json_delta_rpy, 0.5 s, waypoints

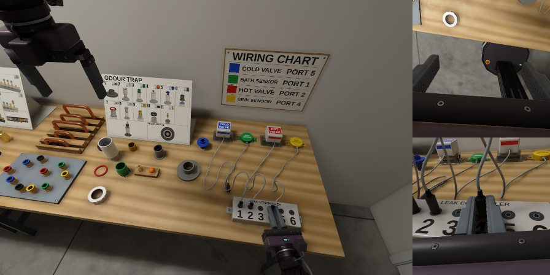R 399 -208 60, 99 11 -14, 11 -99 0, 12. L 450 304 486, 0 0 -100, 0 -100 0, 110. Base. Camera 133 5 715, 67 4 -74, 7 -100 0

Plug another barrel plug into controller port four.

{"right": {"position": {"x": 0.1, "y": 0.1, "z": 1.9}, "rotation": {"roll": -0.1, "pitch": 0.4, "yaw": 0.0}, "grip": 0.25}, "left": {"rotation": {"roll": 0.0, "pitch": 0.1, "yaw": 0.0}}, "base": {"forward": 0.1, "left": 0.3, "turn_left": 0.0}}
